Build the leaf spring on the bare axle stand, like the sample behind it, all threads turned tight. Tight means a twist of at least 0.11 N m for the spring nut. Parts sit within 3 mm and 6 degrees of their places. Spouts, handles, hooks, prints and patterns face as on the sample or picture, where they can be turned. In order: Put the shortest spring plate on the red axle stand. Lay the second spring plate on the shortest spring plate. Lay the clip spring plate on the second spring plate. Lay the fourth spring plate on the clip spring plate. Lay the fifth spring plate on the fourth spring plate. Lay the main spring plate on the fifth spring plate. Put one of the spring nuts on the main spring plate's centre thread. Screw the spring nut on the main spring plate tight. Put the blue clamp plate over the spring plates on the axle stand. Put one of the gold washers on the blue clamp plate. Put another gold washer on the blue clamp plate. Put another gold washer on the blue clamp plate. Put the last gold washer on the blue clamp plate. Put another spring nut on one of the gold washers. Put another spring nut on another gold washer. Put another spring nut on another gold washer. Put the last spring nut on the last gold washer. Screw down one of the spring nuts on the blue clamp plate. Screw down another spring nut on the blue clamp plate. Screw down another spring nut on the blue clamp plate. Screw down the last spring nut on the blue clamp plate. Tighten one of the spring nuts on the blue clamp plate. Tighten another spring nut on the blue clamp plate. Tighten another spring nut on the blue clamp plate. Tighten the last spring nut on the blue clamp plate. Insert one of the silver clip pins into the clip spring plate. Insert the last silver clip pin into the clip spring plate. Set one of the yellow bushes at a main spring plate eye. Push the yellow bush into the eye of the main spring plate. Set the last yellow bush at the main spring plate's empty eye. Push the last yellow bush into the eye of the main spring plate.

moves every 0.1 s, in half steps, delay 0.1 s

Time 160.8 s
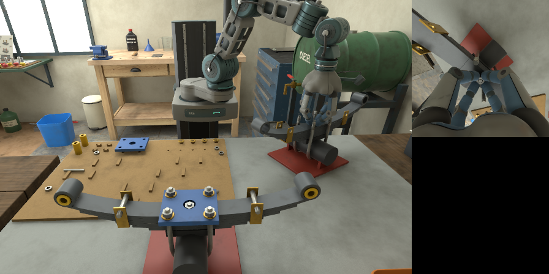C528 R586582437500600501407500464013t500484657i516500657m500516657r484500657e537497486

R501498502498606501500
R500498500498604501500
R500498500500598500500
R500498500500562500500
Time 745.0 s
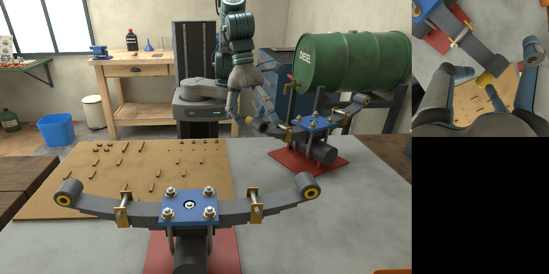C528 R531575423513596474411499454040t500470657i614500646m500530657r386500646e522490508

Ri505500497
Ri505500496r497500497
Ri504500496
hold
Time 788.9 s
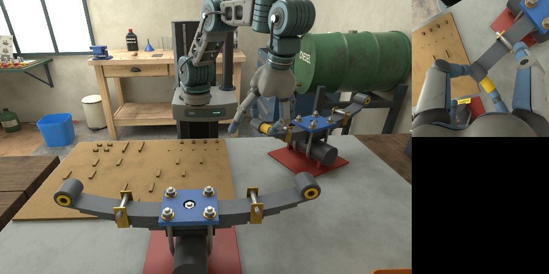C528 R538570408490598519544522413057t500463655i598500656m500539656r403500656e511506459

R503510505
hold
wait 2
R503510508502500503500
R501510509504500502500t500521492m500462482
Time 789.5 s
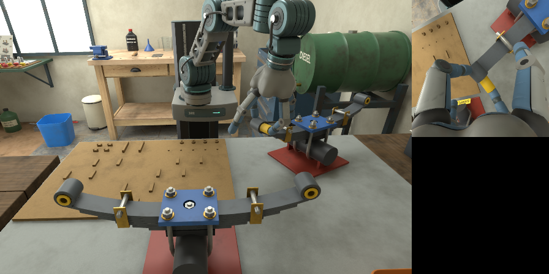C528 R538570408490598520544522413057t500463654i598500656m500539656r403500656e512506459

R501510509t500521492
Rt500521492
hold
hold
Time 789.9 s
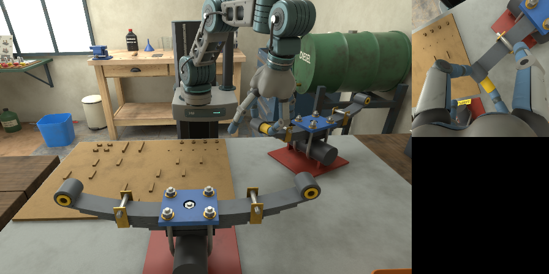C528 R538570408490597521544523413056t500464654i598500656m500540656r403500656e512506459

hold
hold
Rt500526489m500454475
Rt500527488m500453473
Rm500452473
Rt500527487
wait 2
Rt500527488
hold
R503510508504500502500
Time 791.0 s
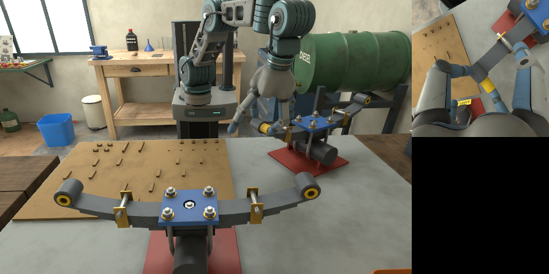C528 R538570408490597521544523413055t500465654i598500656m500539656r403500656e512506459

hold
hold
R501508509
hold
hold
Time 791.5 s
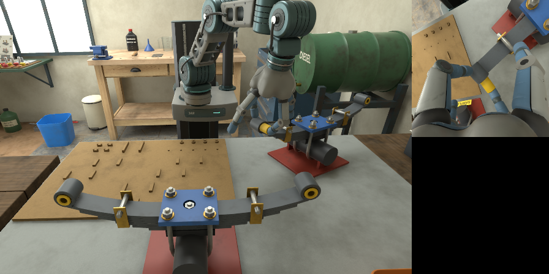C528 R538570408490597522544524413055t500466654i598500656m500539656r403500656e512507459

R501508509504500502500
R500508512505498504500
hold
R501508509
hold
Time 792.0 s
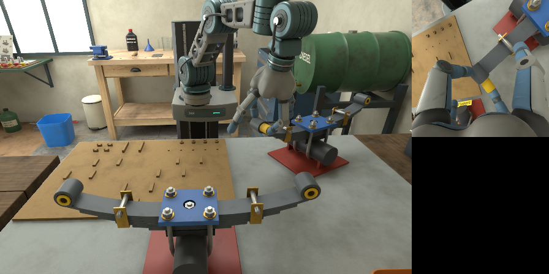C528 R537570409488597523544526414053t500467654i598500656m500539656r403500656e511507458

hold
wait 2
R501508509504500502500
R500508512
R500508512504500502500
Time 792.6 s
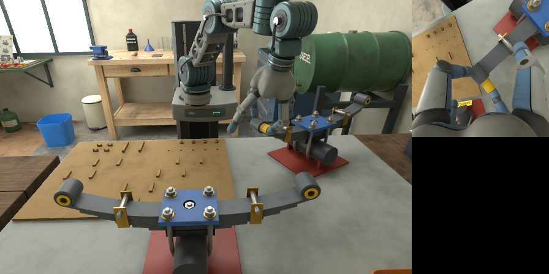C528 R537570409488597523544526414053t500467654i598500656m500539656r403500656e511507458

R499508510504500502500
hold
hold
hold
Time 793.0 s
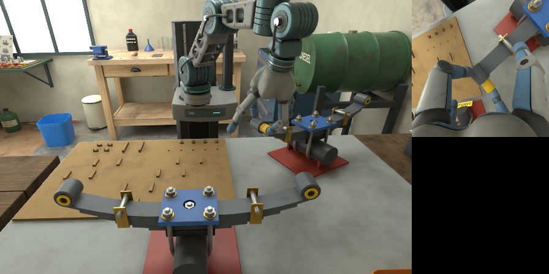C528 R537570409488596524544527414051t500469653i598500656m500539656r403500656e512508457

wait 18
Rt500523489
hold
hold
hold
hold
hold
R504506502497500499500t500520491i502500499m500458477r497500499
R506506498493500497500t500505499i513500493m500477491r487500493
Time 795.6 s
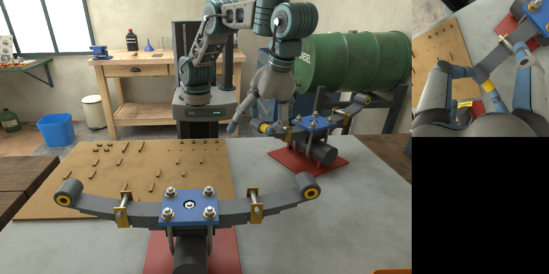C528 R537570409488596524544527414050t500469653i598500656m500538656r403500656e512508457

R505506497493500497500t500487503i521500487m500503500r482500489
Rt500480504i520500487m500513501r480500487
Rt500478504i514500490m500516501r483500488
Rt500478504i510500492r488500491
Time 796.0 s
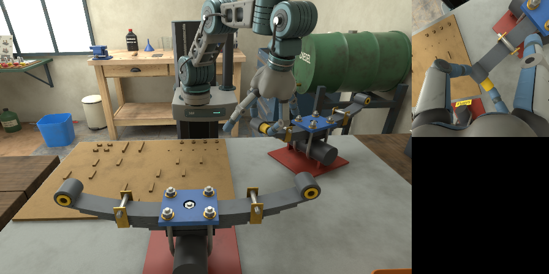C528 R538570409488597522544525414067t500457656i617500644m500543657r385500645e511507458

Rt500493501m500506500
Rt500501500m500501500
Rt500505500
hold
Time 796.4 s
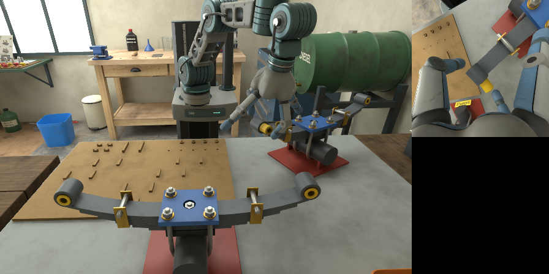C528 R538571409489597521544524413087t500446658i624500639m500552657r376500638e511507459

R500500500499500498500t500505500m500495500
R500500500495502496500t500505500
R499502503491506497500t500505500
R499502506488506496500t500501500m500499500e501470535
